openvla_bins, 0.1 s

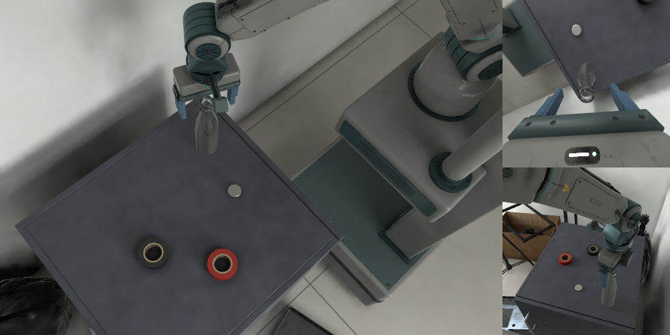R -87 -123 966, -8 39 92, -93 30 -21, 90. Camera 1028, 9 -39 -92

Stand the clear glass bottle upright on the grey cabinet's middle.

128 128 128 128 128 128 117
